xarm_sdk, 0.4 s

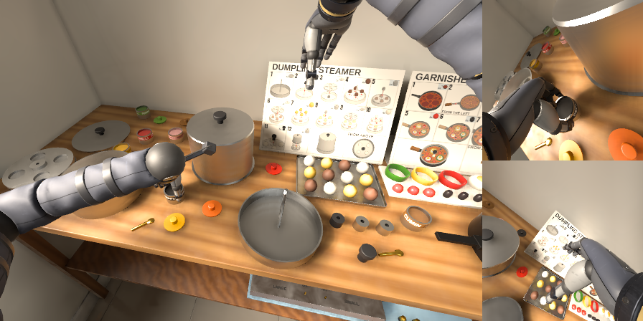R 631 -62 1194, 0 0 -100, 100 0 0, 96, tips 15 -12 123, 21 106 124, 4 106 125, -13 107 122, -28 104 102. L 501 260 897, 0 0 -100, -74 -68 0, 33, tips 15 -13 124, 15 -79 125, 6 -44 74, -10 -40 66, -22 -39 59. Base. Head 8 43. Camera 133 12 1377, 73 11 -68, 15 -99 0
right.set_servo_cartesian([631.2, -62.1, 1194.0, -180.0, 0.0, 90.0])
right.set_gripper_position(850)
right.move_thumb(14.9, -12.0, 123.1)
right.move_index(21.1, 105.6, 124.2)
right.move_middle(3.9, 106.3, 125.3)
right.move_ring(-12.6, 106.7, 121.6)
right.move_little(-28.2, 104.3, 102.2)
left.set_servo_cartesian([501.2, 259.6, 897.1, -180.0, 0.3, -47.5])
left.set_gripper_position(295)
left.move_thumb(14.8, -13.0, 124.4)
left.move_index(14.8, -79.1, 125.4)
left.move_middle(6.1, -43.6, 73.9)
left.move_ring(-9.9, -40.0, 66.0)
left.move_little(-21.6, -39.3, 59.2)
base.move(0.0, 0.0, 0.0)
head.move(8.4, 42.6)

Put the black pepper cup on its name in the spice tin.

left.set_servo_cartesian([500.5, 259.8, 902.9, -180.0, 0.3, -48.0])
left.set_gripper_position(150)
left.move_thumb(16.8, -36.8, 120.0)
left.move_index(17.7, -54.5, 120.4)
left.move_middle(6.1, -43.6, 69.9)
left.move_ring(-9.9, -40.2, 62.2)
left.move_little(-20.6, -39.3, 56.2)
